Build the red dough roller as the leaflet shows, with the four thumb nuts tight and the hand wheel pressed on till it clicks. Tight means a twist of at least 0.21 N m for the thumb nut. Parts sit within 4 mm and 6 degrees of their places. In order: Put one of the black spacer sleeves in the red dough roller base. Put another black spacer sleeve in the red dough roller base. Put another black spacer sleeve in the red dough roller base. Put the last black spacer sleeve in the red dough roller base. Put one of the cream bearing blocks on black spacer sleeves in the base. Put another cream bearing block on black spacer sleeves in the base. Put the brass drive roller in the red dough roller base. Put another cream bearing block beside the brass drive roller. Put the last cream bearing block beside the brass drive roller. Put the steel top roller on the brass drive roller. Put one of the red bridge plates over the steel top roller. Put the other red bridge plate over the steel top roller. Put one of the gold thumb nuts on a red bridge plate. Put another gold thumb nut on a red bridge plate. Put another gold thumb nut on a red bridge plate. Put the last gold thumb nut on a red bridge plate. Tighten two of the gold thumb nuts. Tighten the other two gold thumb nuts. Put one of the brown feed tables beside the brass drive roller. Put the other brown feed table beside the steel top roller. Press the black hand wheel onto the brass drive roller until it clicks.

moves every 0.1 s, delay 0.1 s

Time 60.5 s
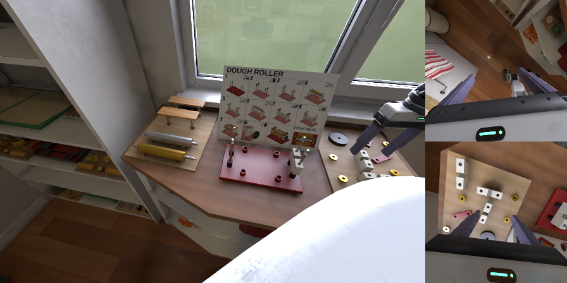C545 R630605337499600502401499511091e630542260 L389581249500600500580500560128e375521176 E470545

R518520509499515499500
R513518508500509499500
R507510506
R502503503
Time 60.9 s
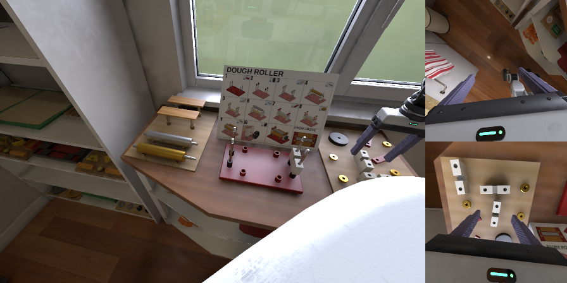C545 R637613340500600500405500531091e630543265 L389581249500600500580500560128e375521176 E470545

R500500500500500500500
hold
hold
R500511500500500500460
R500522499500500500460
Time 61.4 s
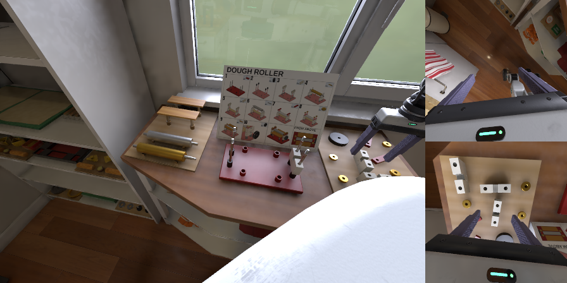C545 R637613341500600500405500531091e630543266 L389581249500600500580500560128e375521176 E470545

R500522500500499500460
R500517500
R500510500
R500503500501501500461
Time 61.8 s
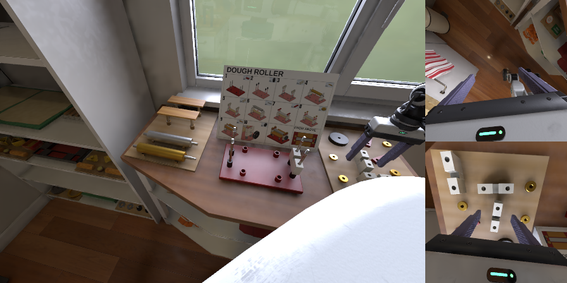C545 R637622340500600499405500530066e629543267 L389581249500600500580500560128e375521176 E470545

hold
R500500500500500500500
R500500500e500504500
hold
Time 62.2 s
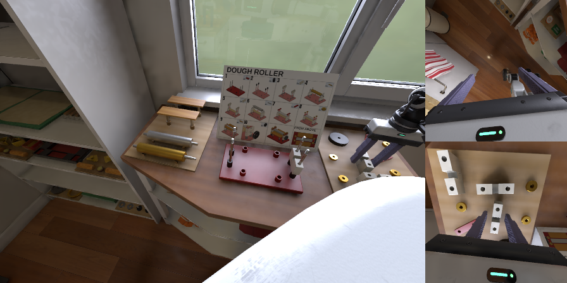C545 R637623340500600500405500531038e630543267 L389581249500600500580500560128e375521176 E470545

hold
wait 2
R500500500500500500462
hold
hold
